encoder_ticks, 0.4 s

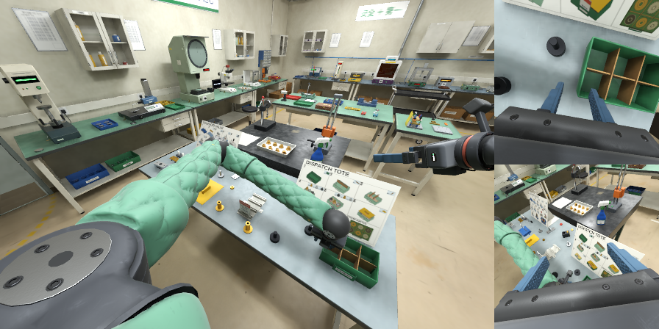R joints 50 29 -26 132 -121 90 17, 672 -62 526, 56 63 -54, 76 -65 4, 110. L joints 78 32 -104 121 -129 80 97, 621 8 103, 31 0 -95, 0 -100 1, 48. Torso joints 781. Base. Camera 137 50 758, 67 47 -57, 57 -82 -1
2622,2377,1757,3555,672,3068,2239,110,2930,2411,866,3427,582,2954,3148,48,781,0,0,2048

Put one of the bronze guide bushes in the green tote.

2621,2378,1757,3555,672,3068,2239,110,2932,2536,843,3506,556,2939,3138,48,781,0,0,2048
